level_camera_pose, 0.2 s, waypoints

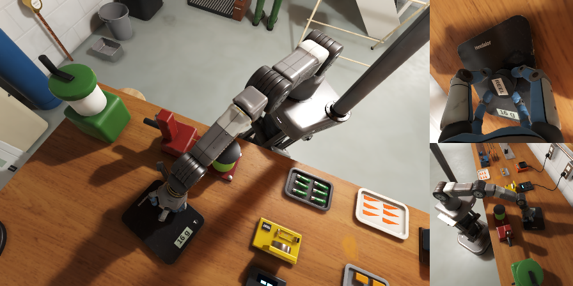R -122 675 97, -37 90 -23, 92 32 -25, 49, tips 0 -30 123, 31 0 123, 0 32 123, -31 0 123. Camera 721, 5 90 42, 100 -5 0
R470669274463590477592532475049t500500500i500500500m500500500r500500500

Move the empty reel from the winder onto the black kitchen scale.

R470668274463590477592532475071t500488500i511500500m500511500r489500500
